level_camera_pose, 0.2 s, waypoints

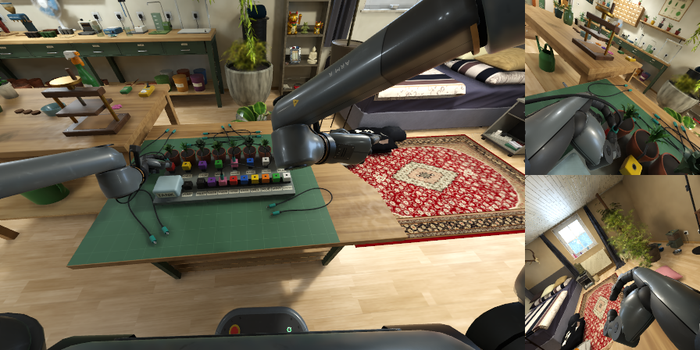R 233 263 378, 41 35 84, 90 1 -44, 5, tips 17 31 107, 25 62 109, 6 44 75, -13 40 66. L -356 452 484, 52 52 68, 84 -17 -51, 0, tips 17 -35 108, 25 -58 109, 6 -45 63, -14 -43 56. Base. Head -1 47. Camera 527, 0 74 68, 100 0 0
R558566345541535584590501456005t500500500i500500500m500500500r500500500 L411613371552552568584483449000t500500500i500500500m500500500r500500500 B500500500 E500500

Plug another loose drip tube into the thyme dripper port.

Rt499500500 L411613371552553567584483449000t502487494i499513492
